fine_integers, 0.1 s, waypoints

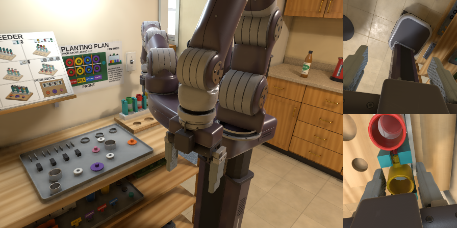R -150 -661 1010, -1 1 -100, 11 -99 -1, 48. L 278 255 1214, 0 0 -100, 29 -96 0, 94. Base. Camera 551 548 1538, -54 -73 -42, -81 58 3
-14955,-66072,101049,-31288,-1702,164,4806,27760,25498,121442,-31049,-4644,62,9400,0,0,0

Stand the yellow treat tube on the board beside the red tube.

-14923,-66099,100993,-31305,-1704,189,4810,27794,25521,121425,-31071,-4649,101,9400,9,0,11
